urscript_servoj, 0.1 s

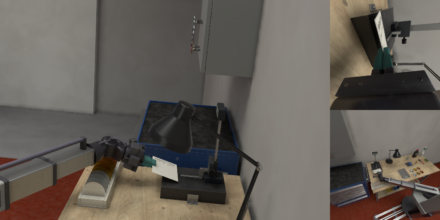R joints -56 161 161 -68 -55 167, 626 610 89, 95 5 -31, 31 2 95, 0. Torso joints 576. Base. Camera 675 -901 794, -1 95 -30, 100 4 8
servoj([-0.9807, 0.161, 0.161, -1.1876, -0.9644, 2.9090])
rq_move(255)
set_torso([0.576])
set_base([0.000, 0.000, 0.0000])

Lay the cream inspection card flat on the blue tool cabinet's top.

servoj([-0.9808, 0.161, 0.161, -1.1893, -0.9644, 2.9097])
rq_move(254)
set_torso([0.600])
